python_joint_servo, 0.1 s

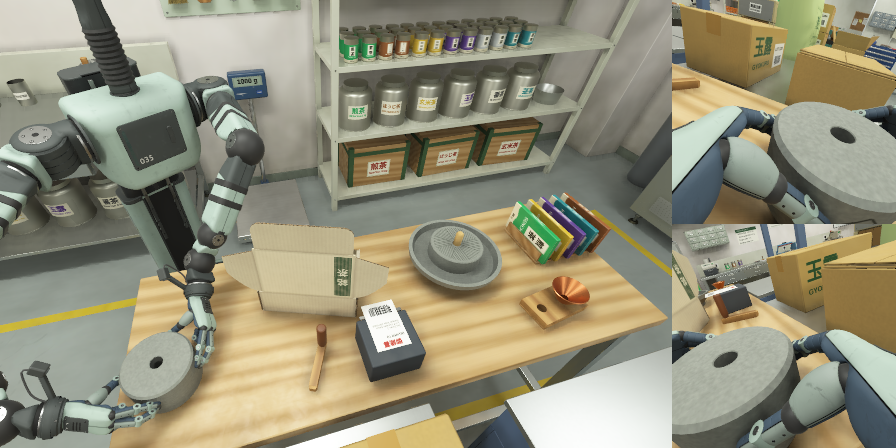R joints 76 57 57 55 -28 -55 -20, 551 -326 52, -16 87 -48, 98 17 -1, 81, tips 10 -15 101, 18 94 102, 5 91 104, -9 34 55. L joints 91 -13 44 76 0 43 23, 535 -227 50, 17 -86 -48, -98 -19 1, 81, tips 9 17 100, 19 -95 102, 5 -92 104, -8 -34 55. Torso joints 709. Base. Camera 1010 -249 747, -50 53 -68, 73 69 0
right.servo_j([1.320, 1.000, 0.999, 0.952, -0.486, -0.957, -0.346])
right.gripper.move(0.081)
right.move_thumb(0.010, -0.015, 0.101)
right.move_index(0.018, 0.094, 0.102)
right.move_middle(0.005, 0.091, 0.104)
right.move_ring(-0.009, 0.034, 0.055)
left.servo_j([1.586, -0.234, 0.774, 1.332, -0.004, 0.744, 0.396])
left.gripper.move(0.081)
left.move_thumb(0.009, 0.017, 0.100)
left.move_index(0.019, -0.095, 0.102)
left.move_middle(0.005, -0.092, 0.104)
left.move_ring(-0.008, -0.034, 0.055)
torso.move(0.709)
base.move(0.000, 0.000, 0.000)

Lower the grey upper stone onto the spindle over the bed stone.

right.servo_j([1.337, 0.996, 0.974, 0.997, -0.485, -0.937, -0.357])
right.gripper.move(0.080)
right.move_thumb(0.017, -0.004, 0.106)
right.move_index(0.022, 0.082, 0.107)
right.move_middle(0.006, 0.088, 0.105)
left.servo_j([1.569, -0.264, 0.785, 1.286, 0.002, 0.724, 0.395])
left.move_thumb(0.017, 0.001, 0.106)
left.move_index(0.022, -0.081, 0.107)
left.move_middle(0.006, -0.088, 0.105)
